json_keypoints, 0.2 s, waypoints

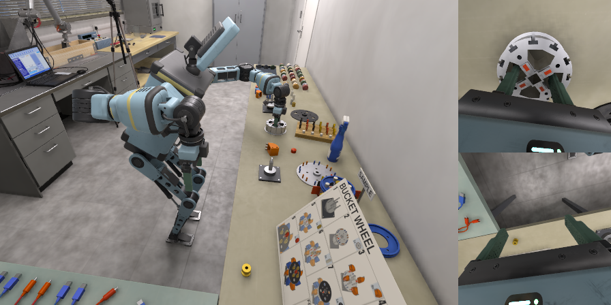R 274 -577 240, 0 0 -100, 0 100 0, 110. L 588 204 42, 0 0 -100, 27 96 0, 57. Base. Camera 434 -1120 708, -8 82 -57, 99 12 3
{"right": {"points": [273.5, -576.9, 359.9, 273.7, -642.0, 240.0, 273.8, -512.0, 239.8]}, "left": {"points": [588.1, 203.5, 162.1, 598.9, 240.5, 42.1, 577.9, 166.7, 42.0]}, "base": [0.0, 0.0, 0.000]}

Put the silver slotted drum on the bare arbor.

{"right": {"points": [273.7, -576.7, 360.5, 273.7, -641.8, 240.6, 273.7, -511.8, 240.5]}, "left": {"points": [586.8, 203.6, 163.5, 595.5, 230.2, 43.6, 580.8, 177.4, 43.4]}, "base": [0.5, -0.1, 0.000]}
